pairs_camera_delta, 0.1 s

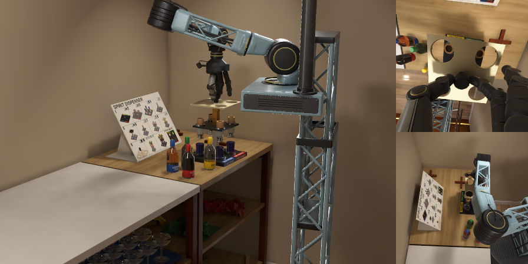R 87 -178 2839, -1 97 24, 44 -21 87, 30, tips 0 -29 176, 30 96 176, 0 25 178, -30 94 176. Base. Camera 827, 1 -97 -24

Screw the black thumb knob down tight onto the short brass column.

position x=-1 y=-1 z=-1 rotation rx=+0.0 ry=+2.9 rz=+0.7 grip=-15 thumb thumb_x=+0 thumb_y=+11 thumb_z=-3 index index_x=+0 index_y=+0 index_z=+0 middle middle_x=+0 middle_y=-15 middle_z=-6 ring ring_x=+0 ring_y=+0 ring_z=+0
